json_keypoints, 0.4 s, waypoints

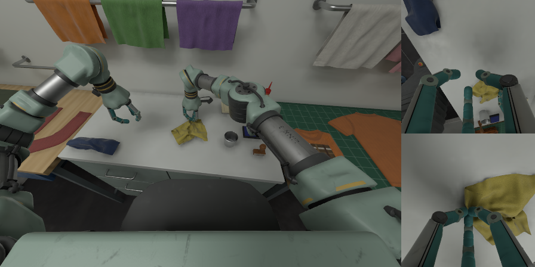R 618 44 448, 0 0 -100, -90 44 0, 0, tips 0 -9 146, 7 4 147, -7 5 147. L 509 293 566, 7 -11 -99, 98 17 6, 34, tips 0 25 147, 22 -12 146, -22 -12 147. Base. Head 0 52. Camera 102 3 973, 62 0 -79, 0 -100 0
{"right": {"points": [618.1, 43.2, 568.1, 627.3, 39.1, 448.1, 609.0, 48.1, 448.1], "thumb": [0.0, -8.6, 146.5], "index": [7.0, 3.5, 146.7], "middle": [-6.7, 4.8, 146.7]}, "left": {"points": [500.2, 306.2, 685.3, 535.7, 297.2, 567.9, 482.5, 288.1, 564.9], "thumb": [0.0, 25.1, 146.5], "index": [21.9, -12.5, 146.4], "middle": [-21.6, -12.2, 146.6]}, "base": [0.0, 0.0, 0.000], "head": [-0.002, 0.902]}

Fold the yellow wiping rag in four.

{"right": {"points": [618.1, 43.2, 568.0, 631.7, 36.9, 448.0, 604.7, 50.3, 448.1], "thumb": [0.0, 7.7, 137.0], "index": [-13.0, -7.6, 132.2], "middle": [14.1, -8.3, 131.1]}, "left": {"points": [499.3, 260.4, 654.2, 536.0, 246.9, 537.6, 483.3, 234.1, 535.1], "thumb": [0.0, 24.9, 146.5], "index": [22.0, -12.4, 146.5], "middle": [-22.6, -12.8, 146.8]}, "base": [0.0, 0.2, 0.000]}
